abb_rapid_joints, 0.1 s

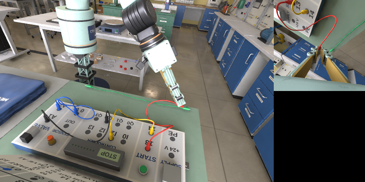R joints 45 63 75 59 25 60, 891 -698 917, 57 -7 -82, -30 91 -29, 11. Torso joints 226. Camera 808 -1166 1279, -15 78 -61, 97 25 8
MoveAbsJ [45.3,62.8,74.9,59.4,24.6,60.5], vmax, fine, tool0;
g_MoveTo 11.0;
Set_torso [225.6];

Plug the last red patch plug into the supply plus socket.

MoveAbsJ [44.6,62.9,71.4,42.7,25.3,70.1], vmax, fine, tool0;
g_MoveTo 5.6;
